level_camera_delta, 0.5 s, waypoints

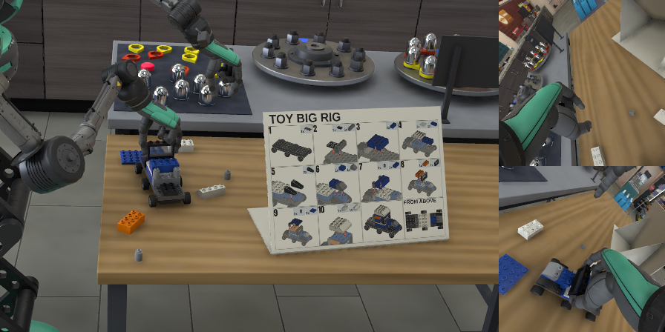R -135 876 1757, -1 100 -1, 95 2 30, 39, tips 15 10 124, 15 83 125, 6 45 62, -10 42 56, -22 42 51. L 2 772 1882, -1 100 0, -95 -1 -32, 15, tips 15 -26 125, 15 -67 125, 6 -44 75, -10 -40 66, -22 -39 60. Base. Camera 969, 4 46 89, 100 -8 0

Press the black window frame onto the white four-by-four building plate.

R500506502501499500484t502528496i503473496m500499500r499500501l500500500 L500501500500500500499t500500500i500499500m500500500r500500500l501500500 B500500500
